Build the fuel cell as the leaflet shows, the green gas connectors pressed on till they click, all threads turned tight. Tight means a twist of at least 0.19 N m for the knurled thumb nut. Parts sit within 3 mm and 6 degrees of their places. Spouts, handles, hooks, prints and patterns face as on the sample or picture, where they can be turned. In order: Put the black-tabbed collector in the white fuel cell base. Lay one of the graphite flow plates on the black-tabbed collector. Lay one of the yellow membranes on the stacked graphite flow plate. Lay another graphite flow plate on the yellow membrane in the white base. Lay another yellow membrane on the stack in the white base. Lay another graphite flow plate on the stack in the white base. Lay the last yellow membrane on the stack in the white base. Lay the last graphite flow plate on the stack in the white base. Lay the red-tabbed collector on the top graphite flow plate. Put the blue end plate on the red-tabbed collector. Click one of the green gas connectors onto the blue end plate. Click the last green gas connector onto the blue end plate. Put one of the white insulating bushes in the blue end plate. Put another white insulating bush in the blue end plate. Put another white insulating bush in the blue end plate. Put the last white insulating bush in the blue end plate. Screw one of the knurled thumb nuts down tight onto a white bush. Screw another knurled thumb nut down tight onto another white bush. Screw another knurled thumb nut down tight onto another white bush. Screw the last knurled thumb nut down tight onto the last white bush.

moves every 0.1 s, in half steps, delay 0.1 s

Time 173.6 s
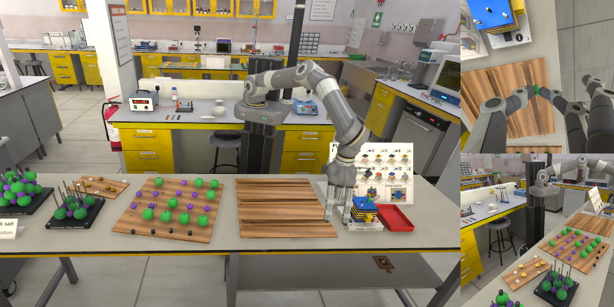C529 R606652441500600500484500401007t500482675i530594676m500513677r470594676e588556533

R498500499 B500500542
B500500535
R496500499 B500500528
B500500520
B500500511
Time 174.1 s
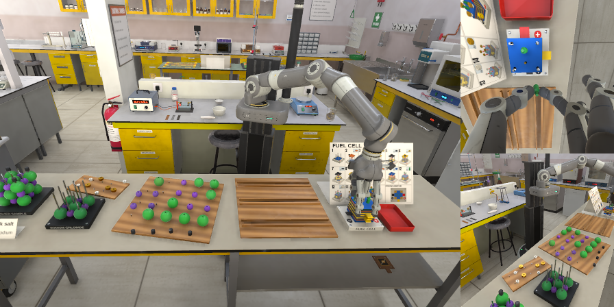C529 R631652451500600500498500400007t500482675i530594676m500513677r470594676e601556541

R498500499
hold
hold
R499498502t500509497m500488496
hold
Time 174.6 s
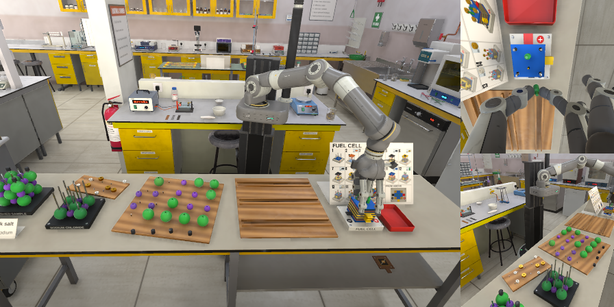C529 R633652452500600500499500400007t500482675i530594676m500513677r470594676e603556542

hold
R500500500
hold
hold
R516496509496498499500
R533496519491494498500
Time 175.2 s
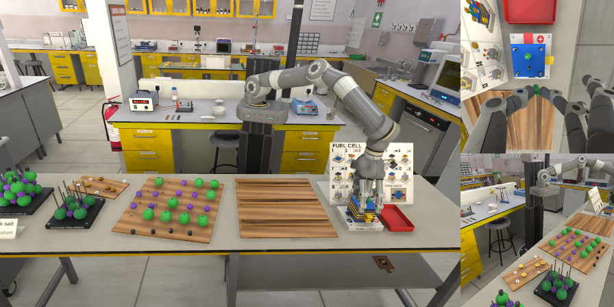C529 R633652452500600500499500400007t500483675i530594676m500513678r470594676e603556542

R543502526487492500500
R541514525487494500500
R524518515492496501500
R505516504
R498510499
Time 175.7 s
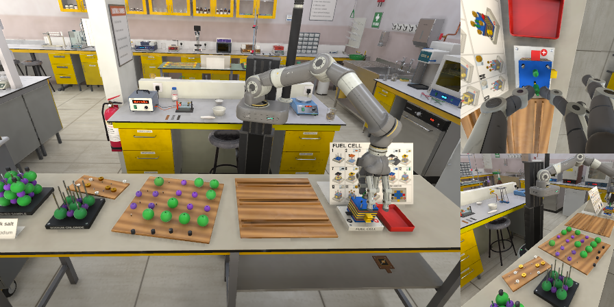C529 R642654457500600491504491401007t500483675i530594676m500513678r470594676e609552550

R500506500
hold
hold
hold
R497504500
R499508502
